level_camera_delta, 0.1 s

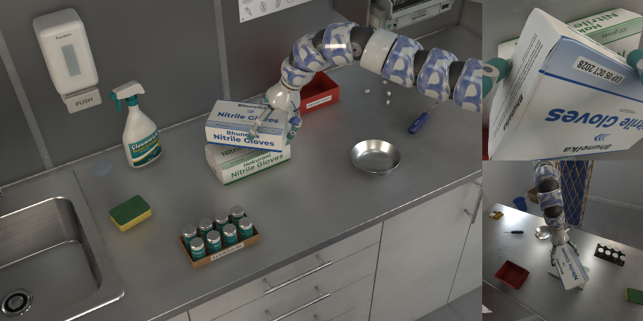R 9 1040 1251, -37 92 11, -89 -38 24, 125, tips 0 -63 149, 65 34 149, -66 35 148. Camera 1184, -5 68 73, 100 7 0

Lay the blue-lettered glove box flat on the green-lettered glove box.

R500503499500500501485t500507500i476495503m524496504
